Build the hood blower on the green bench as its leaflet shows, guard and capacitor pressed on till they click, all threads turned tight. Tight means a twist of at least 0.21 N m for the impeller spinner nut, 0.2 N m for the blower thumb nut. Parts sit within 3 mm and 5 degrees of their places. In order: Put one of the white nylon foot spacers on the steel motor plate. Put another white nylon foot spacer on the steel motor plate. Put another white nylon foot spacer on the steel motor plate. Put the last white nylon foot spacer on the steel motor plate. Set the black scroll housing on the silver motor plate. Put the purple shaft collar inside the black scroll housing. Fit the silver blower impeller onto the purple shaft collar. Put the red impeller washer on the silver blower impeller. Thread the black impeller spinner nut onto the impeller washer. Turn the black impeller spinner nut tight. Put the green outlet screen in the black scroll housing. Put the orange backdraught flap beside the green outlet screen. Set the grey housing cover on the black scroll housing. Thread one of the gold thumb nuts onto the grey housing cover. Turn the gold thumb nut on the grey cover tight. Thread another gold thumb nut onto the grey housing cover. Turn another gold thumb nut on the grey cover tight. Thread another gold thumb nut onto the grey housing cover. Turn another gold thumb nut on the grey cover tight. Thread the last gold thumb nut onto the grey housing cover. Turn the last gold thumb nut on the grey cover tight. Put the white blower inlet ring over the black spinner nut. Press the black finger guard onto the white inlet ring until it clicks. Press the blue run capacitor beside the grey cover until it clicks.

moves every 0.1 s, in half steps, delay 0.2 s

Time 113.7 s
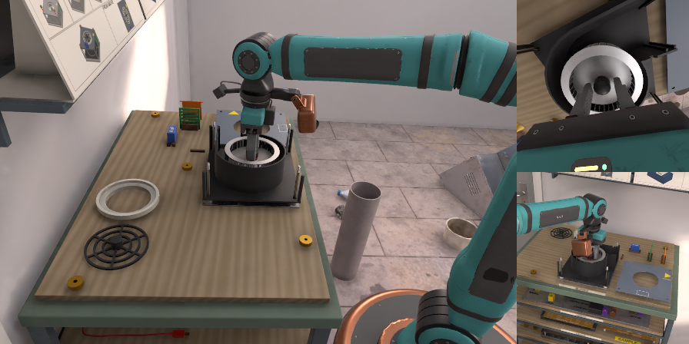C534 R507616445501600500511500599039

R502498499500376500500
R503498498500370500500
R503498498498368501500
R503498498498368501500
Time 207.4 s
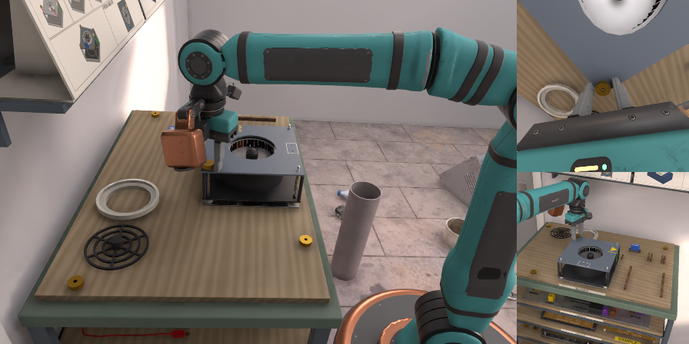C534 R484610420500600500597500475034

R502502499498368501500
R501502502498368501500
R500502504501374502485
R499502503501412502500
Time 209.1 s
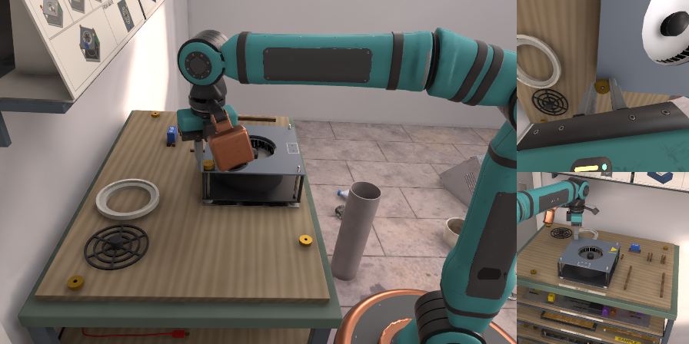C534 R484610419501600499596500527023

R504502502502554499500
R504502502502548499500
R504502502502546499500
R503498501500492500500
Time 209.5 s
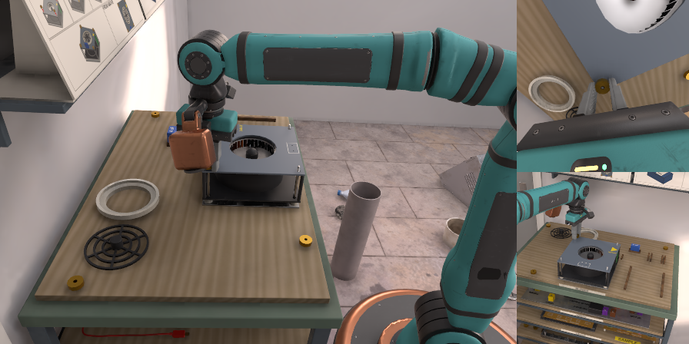C534 R483610419500600499596500473023

hold
hold
hold
hold
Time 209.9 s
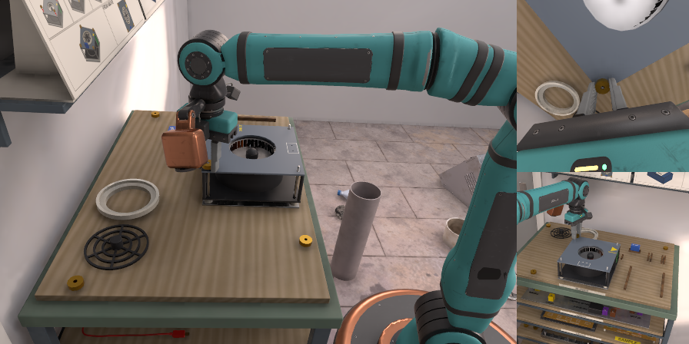C534 R483610419500600499596500472023

R503498501500524500490
R503498501500544500500
R503498501500560500500
R503498501500560500500
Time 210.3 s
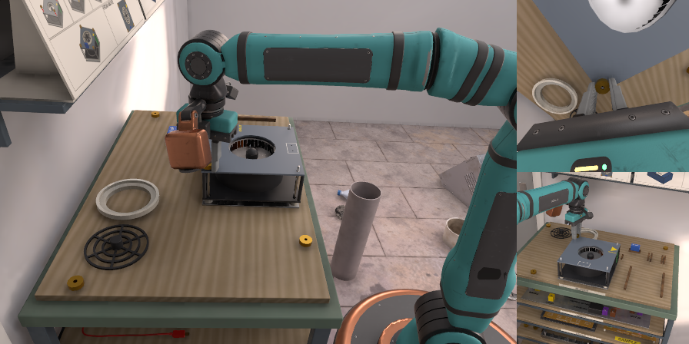C534 R483610419500600499596500472023

R503498501500544500500
hold
hold
hold
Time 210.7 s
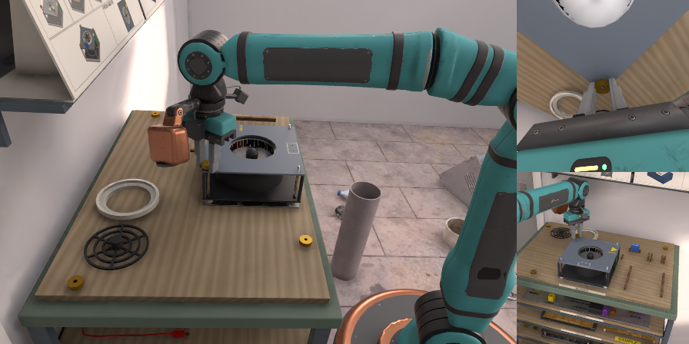C534 R483610419500600499581500442023

R504498500500518500500
R504498500499534498500
R504498500499546498500
R504498500499546498500
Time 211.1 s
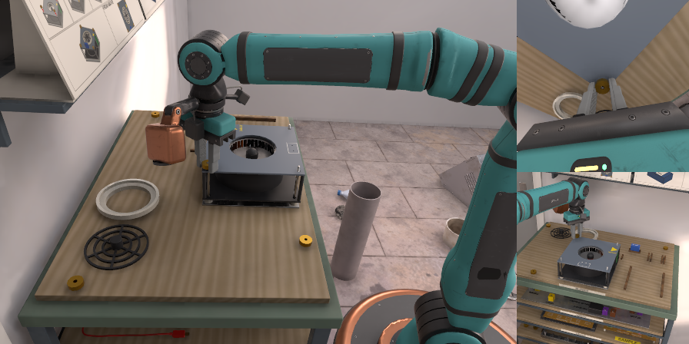C534 R483610419500600499579500438023

R504498500499534498500
hold
hold
hold
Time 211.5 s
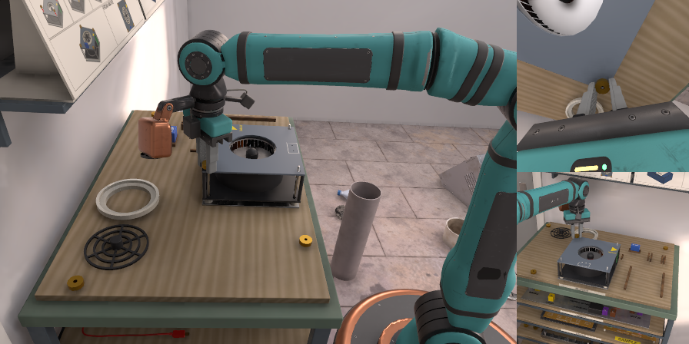C534 R483610419500600500561500421023

R504498500499522498500
R504498500499542498500
R504498500499558498500
R506498498499558498500
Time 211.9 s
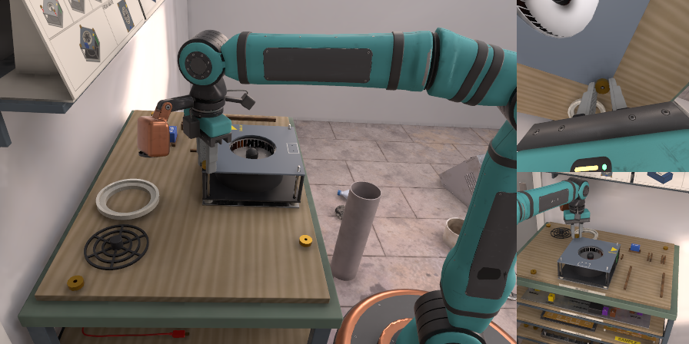C534 R483610419499600500554500416023

R506498498499540498500
R506498498499522498500
hold
hold
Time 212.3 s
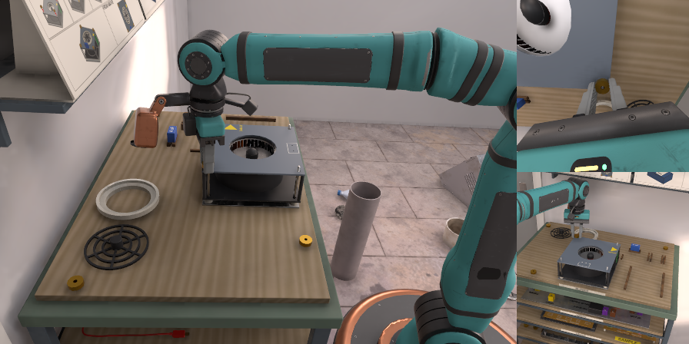C534 R483610419499600500529500404023

hold
R505498497499522498500
R505498497499544498500
R505498497499560498500
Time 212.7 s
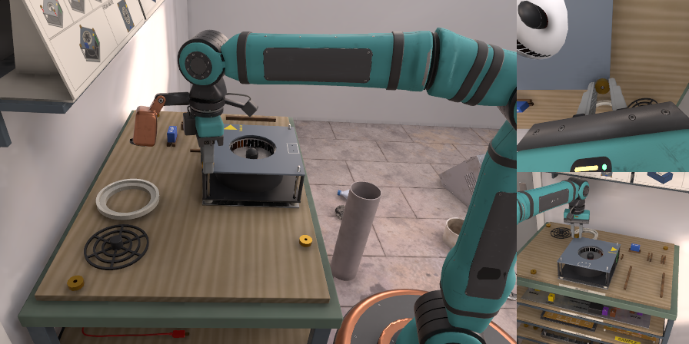C534 R483610419499600500526500404023

R505498497499560498500
R505498497499542498500
hold
R505498497499508498500
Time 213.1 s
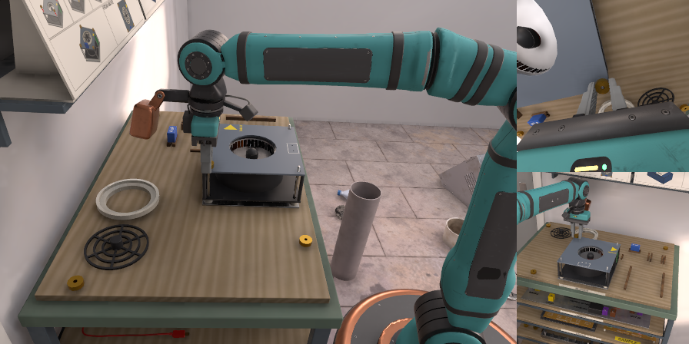C534 R483610420499600500498500400023

hold
hold
R505498497499522498500
R507498496499544498500
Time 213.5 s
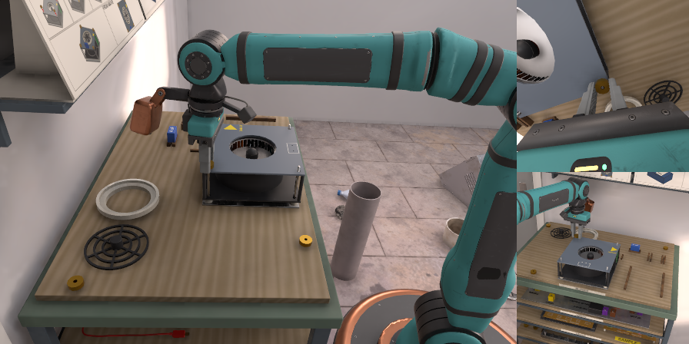C534 R483610420499600500488500401023

R507498496499560498500
R507498496497560499500
R506498494497542499500
hold
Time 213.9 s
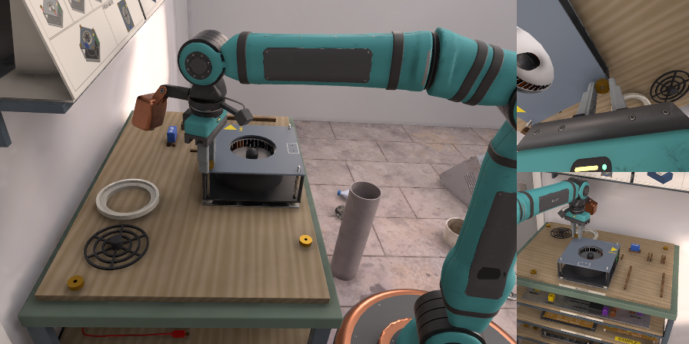C534 R483610420499600500469500405023

R506498494497510499500
hold
hold
R502498499500500500500
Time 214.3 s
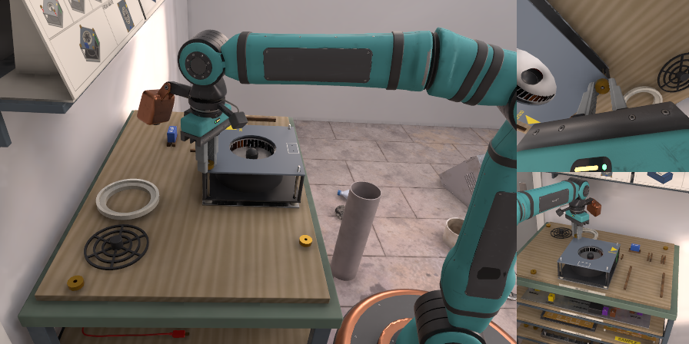C534 R483610420499600500453500412023

hold
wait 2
R502498499
hold
hold
